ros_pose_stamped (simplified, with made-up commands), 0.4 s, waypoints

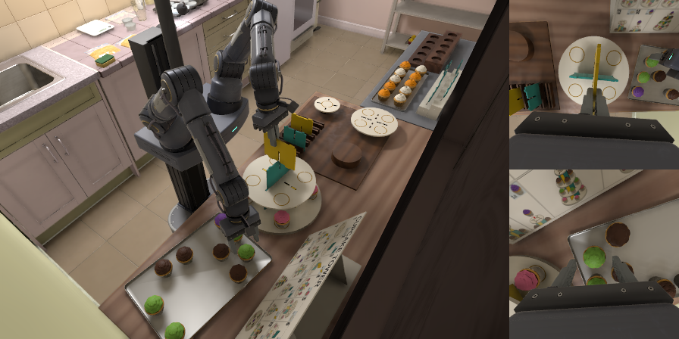R 560 -370 91, 16 -7 -99, -38 -92 0, 69. L 495 -104 284, 18 -2 -98, -11 -99 0, 4. Base. Camera 920 -751 988, -42 53 -73, 81 58 -4
right_pose: {position: {x: 0.5600, y: -0.3697, z: 0.0915}, orientation: {x: 0.977, y: -0.195, z: 0.084, w: 0.017}}
right_gripper: {position: 0.0685}
left_pose: {position: {x: 0.4947, y: -0.1044, z: 0.2839}, orientation: {x: 0.994, y: -0.056, z: 0.089, w: 0.004}}
left_gripper: {position: 0.0039}
base: {forward: 0.0000, left: 0.0000, turn_left: 0.000}

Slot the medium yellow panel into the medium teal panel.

right_pose: {position: {x: 0.5600, y: -0.3691, z: 0.0917}, orientation: {x: 0.977, y: -0.195, z: 0.083, w: 0.017}}
left_pose: {position: {x: 0.4948, y: -0.1038, z: 0.2315}, orientation: {x: 0.994, y: -0.055, z: 0.089, w: 0.003}}
left_gripper: {position: 0.0002}
